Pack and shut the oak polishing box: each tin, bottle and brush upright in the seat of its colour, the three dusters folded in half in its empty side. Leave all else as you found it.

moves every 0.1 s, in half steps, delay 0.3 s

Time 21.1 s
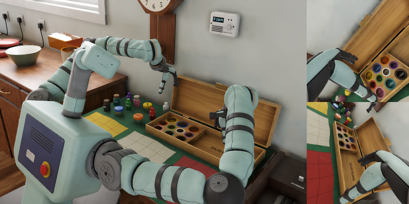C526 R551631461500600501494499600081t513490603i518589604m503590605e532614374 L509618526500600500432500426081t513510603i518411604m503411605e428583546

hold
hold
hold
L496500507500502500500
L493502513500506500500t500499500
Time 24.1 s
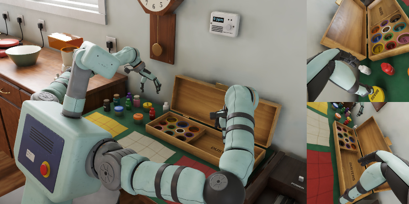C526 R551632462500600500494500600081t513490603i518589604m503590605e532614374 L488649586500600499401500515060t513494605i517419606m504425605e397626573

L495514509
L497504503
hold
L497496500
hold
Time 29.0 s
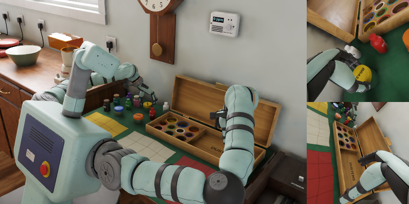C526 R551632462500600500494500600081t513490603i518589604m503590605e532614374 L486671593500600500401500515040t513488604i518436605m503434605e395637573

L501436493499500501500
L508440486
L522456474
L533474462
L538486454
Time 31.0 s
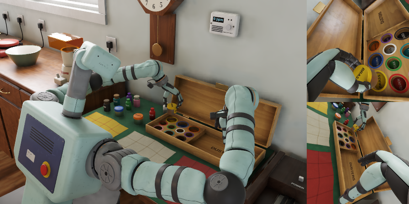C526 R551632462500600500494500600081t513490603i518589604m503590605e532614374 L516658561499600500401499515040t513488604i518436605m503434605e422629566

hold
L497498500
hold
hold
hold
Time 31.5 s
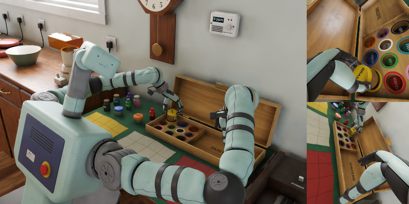C526 R551632462500600500494500600081t513490603i518589604m503590605e532614374 L516665561499600500401499516040t513488605i517436605m503434605e421633566

L496500499
L496504499
L497506500500498497500
L497506500
L496508499500500500500
L496508499
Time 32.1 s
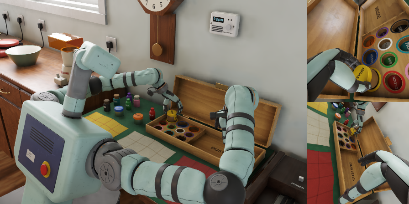C526 R551632462500600500494500600081t513490603i518589604m503590605e532614374 L516666561500600500401500515040t513488605i517436605m503434605e421633566

L497506500
L497506500
L497506500
L497506497
L497502497
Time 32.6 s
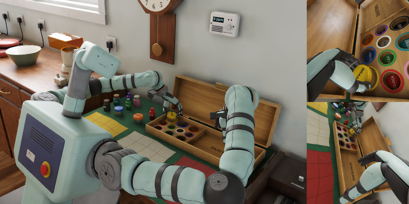C526 R551632462500600500494500600081t513490603i518589604m503590605e532614374 L516669561500600500401500515040t513488605i517436605m503434605e420635566

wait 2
L497500500t500491499i500506499m501503499
Lt501500500i500501500m500501500
Lt500501500i500499500m500499500
Lt500501500i500498500m500498500
Lt500502500i500498500m500497500
Lt500502500i500497500m500497500
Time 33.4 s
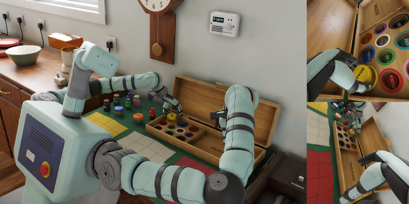C526 R551632462500600500494500600081t513490603i518589604m503590605e532614374 L516671561500600500401500515042t513489605i518435605m503434605e420636566

Lt500505500i500495500m500496500
Lt499503500
hold
hold
L497492500i500499500m500499500
L497488500
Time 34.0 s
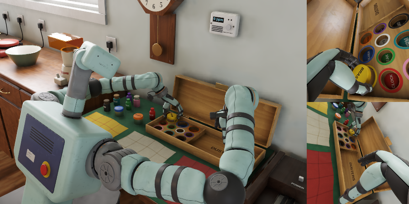C526 R551632462500600500494500600081t513490603i518589604m503590605e532614374 L516671561500600500401500515051t513493605i518430605m503429605e420636566

L497480500
L496470499
L497466497
L497466500
L497468500
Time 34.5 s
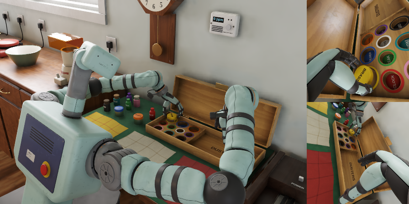C526 R551632462500600500494500600081t513490603i518589604m503590605e532614374 L516668561500600500401500515053t513494605i518428605m503428605e420635566

L497476500
L497486500
L497492500
hold
hold
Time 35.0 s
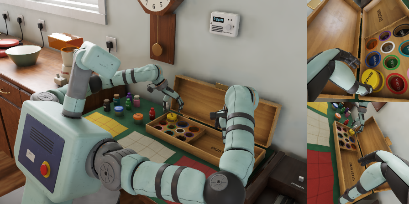C526 R551632462500600500494500600081t513490603i518589604m503590605e532614374 L516661561500600500401500515053t513494605i518428605m503428605e421631566

L494492500
L487486502
L478476506
L468470508
L451470514
L437474520i500499500m500499500
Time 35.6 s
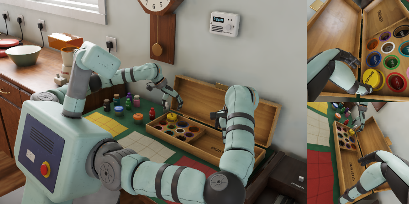C526 R551632462500600500494500600081t513490603i518589604m503590605e532614374 L515659561500600500401500515053t513494605i518428605m503428605e420630567

L428484523
L426494523t500501500
L424498525i500499500
L424498525m500499500
L426498523t500501500e432494508
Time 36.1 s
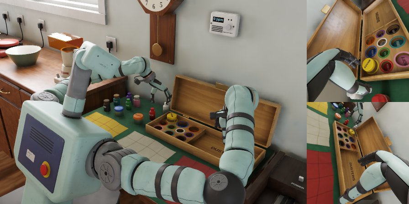C526 R551632462500600500494500600081t513490603i518589604m503590605e532614374 L500654566501600500401501515054t513494605i518427605m503427605e407627572

L426498523t500501500i500499500m500499500
L426498523
L426498523t500501500i500499500m500499500
L427498525t500501500
L427498525i500499500m500499500
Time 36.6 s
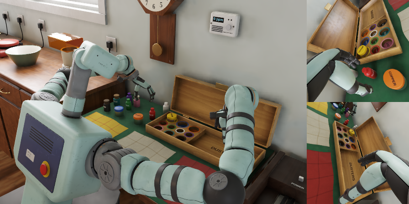C526 R551632462500600500494500600081t513490603i518589604m503590605e532613374 L480654572501600500401501515056t512495605i518426605m503426605e387626574

L426498523t500501500
L427500522t500502500i500499500m500499500
L433510522i500499500
L440524520t500501500
L461546512
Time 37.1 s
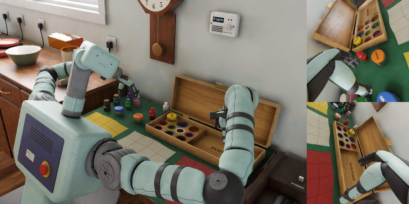C526 R551632462500600500494500600081t513490603i518589604m503590605e532613374 L460654578501600500401501515058t512496605i518425605m503425605e368624572

L482560505
L493558502
L499546499
L500530497
L499516499
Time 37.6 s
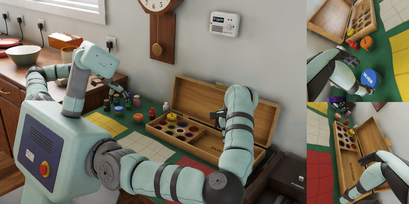C526 R551632462500600500494500600081t513490603i518589604m503590605e532613374 L449665582500600500401500515059t512497605i518425605m503425605e356623567

L499506499
hold
hold
Lt500498500i500503500m500503500
Lt500492500i500509500m500508500
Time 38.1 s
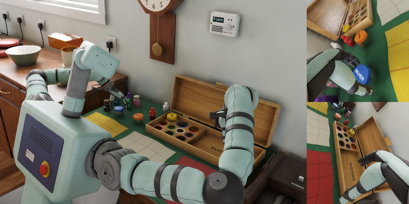C526 R551632462500600500494500600081t513490603i518589604m503590605e532613374 L449672582500600500401500515059t512497605i518425605m503425605e356626568

Lt500489500i500513500m500512500
Lt500489500i500511500m500511500
Lt500495500i500505500m500505500
Lt500498500i500501500m501500500
Lt501491499i500504499m500501499
Lt501485498i500508499m500504499
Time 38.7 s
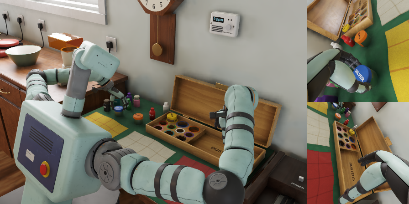C526 R551632462500600500494500600081t513490603i518589604m503590605e532613374 L449672582500600500401500515042t512490605i518436605m503435605e356626568

Lt501484497i499510498
Lt501483497i499512498m500508499
hold
hold
L499490499
L499482499
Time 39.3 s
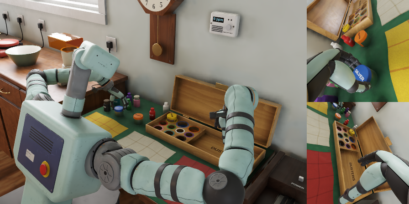C526 R551632462500600500494500600081t513490603i518589604m503590605e532613374 L449672582500600500401500515040t513488605i518436605m503434605e356626568

L499468499
L499454499
L499438499
L503428497
L521436490
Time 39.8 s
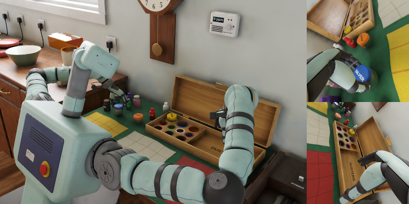C526 R551632462500600500494500600081t513490603i518589604m503590605e532613374 L449667582500600500401500515040t513488605i518436605m503435606e356625567

L540452480
L556474473
L564490470e564512519
L567496470501502499500t500483497m501507498e567512517
L568496468
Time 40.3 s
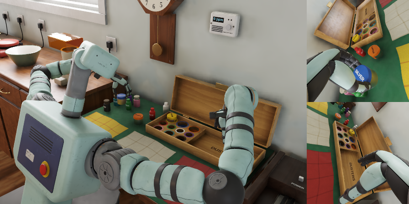C526 R551632462500600500494500600081t513490603i518589604m503590605e532613374 L455653579500600500401500515040t513488605i518436605m503435606e361622569

L567496467
L566496468
L567496470
L567496470
L567496470
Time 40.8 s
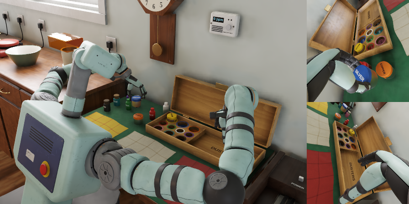C526 R551632462500600500494500600081t513490603i518589604m503590605e532613374 L474652571500600500401500516040t513488604i518436605m503435605e379625574

L566498468
L564498470
L566496471
L566496471
L564496470
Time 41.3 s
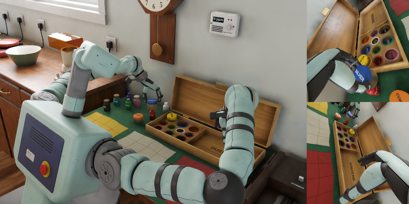C526 R551632462500600500494500600081t513490603i518589604m503590605e532613374 L494652564500600500401500516040t513488604i518436605m504435605e398626573

L566496468
L567496470
L566498471
L561502473
L553520476
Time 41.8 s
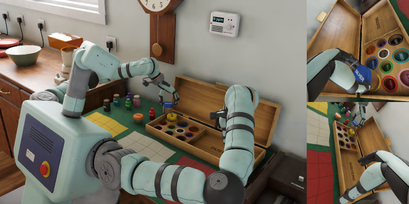C526 R551632462500600500494500600081t513490603i518589604m503590605e532613374 L513652556500600500401500516040t513488604i518436605m504435605e417626568

L541538483
L520544491
L503542500
L497530500
L496516499
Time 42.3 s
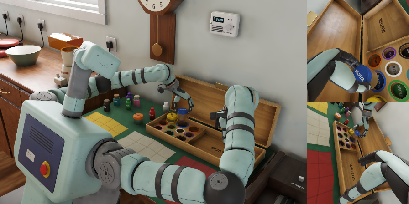C526 R551632462500600500494500600081t513490603i518589604m503590605e532613374 L528659550500600500401500516040t513488604i518436605m504435605e433627559

L496506499
hold
hold
hold
hold
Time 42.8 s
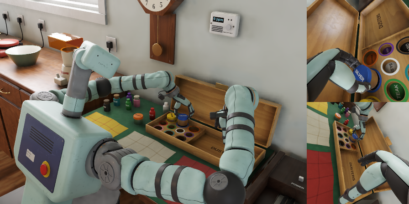C526 R551632462500600500494500600081t513490603i518589604m503590605e532613374 L528665550500600500401500516040t513488604i518436605m504435605e433632559

hold
L496496502
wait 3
L497498500
L499502499500498500500
L499506499
L497506500
L497506500500500500500
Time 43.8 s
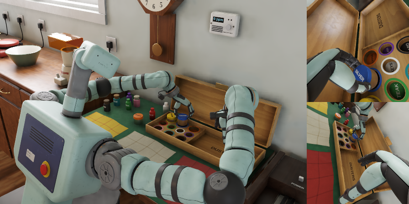C526 R551632462500600500494500600081t513490603i518589604m503590605e532613374 L528665550500600500401500516040t513488604i518436605m504435605e433632559

L497506500
L497506500
L497508500
L497508500
L496506499
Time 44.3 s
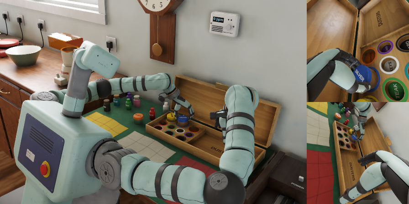C526 R551632462500600500494500600081t513490603i518589604m503590605e532613374 L528668550500600500401500515040t513488604i518436605m504435605e433633558

L496504499
hold
hold
hold
Lt500491499i500505499m500504499
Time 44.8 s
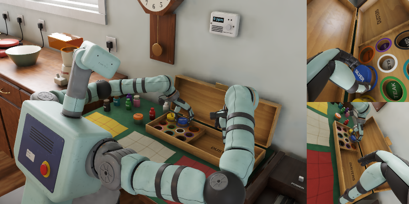C526 R551632462500600500494500600081t513490603i518589604m503590605e532613374 L528671550500600500401500515040t512488604i518436605m504435605e433635558

Lt500499500i500500501m500500501
Lt500501500i500499500m500499500
Lt500501500i500498500m500498500
Lt500502500i500498500m500498500
Lt500503500i500497500m500497500
Lt500505500i500494500m500495500
Lt500503500
Lt500501500
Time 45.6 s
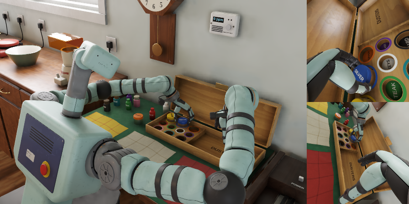C526 R551632462500600500494500600081t513490603i518589604m503590605e532613374 L528671550500600500401500515045t512491604i518434606m503432606e433635558

hold
L497494500
L497488500
L497480500
L496470499
L496466499
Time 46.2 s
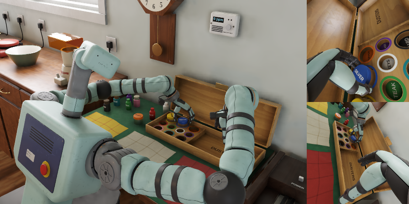C526 R551632462500600500494500600081t513490603i518589604m503590605e532613374 L528671550500600500401500515053t512494604i518428605m503428605e433635558

L497466500
L497470500
L497476497
L497484500
L497492500
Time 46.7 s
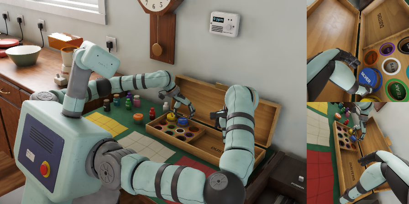C526 R551632462500600500494500600081t513490603i518589604m503590605e532613374 L528664550500600500401500515053t512494604i518428605m503428605e433631558

hold
hold
hold
L492492500
L487484502
L477476503
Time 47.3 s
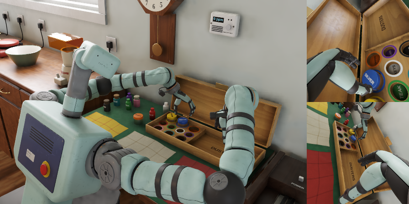C526 R551632462500600500494500600081t513490603i518589604m503590605e532613374 L529661550500600500401500515053t512494604i518428605m503428605e434630558

L466468507i500499500e478482518
L448468511
L433474516t500501500m500499500
L426486518i500499500
L424494519i500499500m500498500
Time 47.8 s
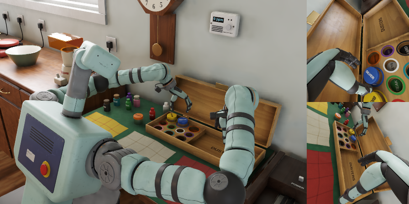C526 R551632462500600500494500600081t513490603i518589604m503590605e532613374 L523656551500600501401500515053t512494604i518428605m503428605e430627561

L423498521
L421498519t500501500i500499500
L423498518i500499500
L423496518t500502500i500498500m500499500
L423496518
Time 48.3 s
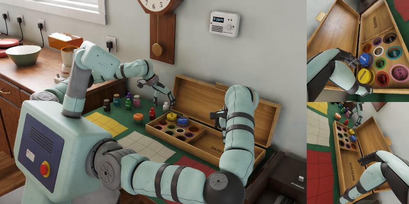C526 R551632462500600500494500600081t513490603i518589604m503590605e532613374 L503654556501600501401500515055t512495605i518427605m503426605e411626570

L424500519m500498500
L427510519
L433524516m500499500
L455546510499502501500
L479562505
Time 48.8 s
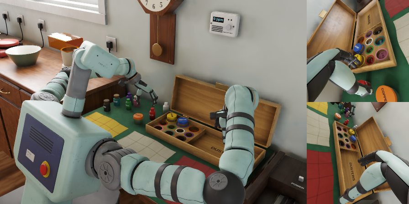C526 R551632462500600500494500600081t513490603i518589604m503590605e532613374 L483654561500600501401500515059t512496605i518425605m503425605e391626574

L493560502
L497546500
L499530499
L499516499
L497506500
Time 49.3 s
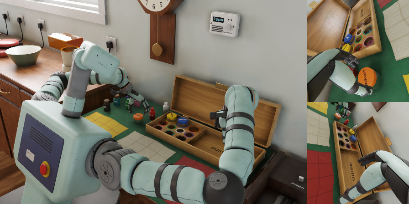C526 R551632462500600500494500600081t513490603i518589604m503590605e532613374 L475668563500600500401500516059t512496605i518425605m503424605e380631574

L497500500
hold
Lt500497500i500502500m500503500
Lt500492500i500508500m500508500
Lt500488500i500511500m500512500
Lt500489500i500511500m500511500
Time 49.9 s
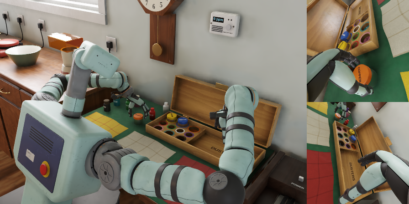C526 R551632462500600500494500600081t513490603i518589604m503590605e532613374 L475672562500600500401500516059t512496605i518425605m503424605e379634574

Lt500496500i500502500m500501500
Lt501492499i500503499m500501499
Lt501485498i499507499m500503499
Lt501485498i499508499m500505499
Lt501484497i499511498m500508498
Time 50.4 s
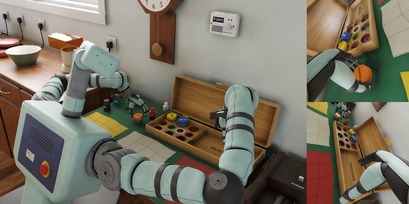C526 R551632462500600500494500600081t513490603i518589604m503590605e532613374 L475672562500600500401500516043t512489605i518434606m503433606e379634574

Lt501484497i500512498
Lm501508498
hold
hold
hold
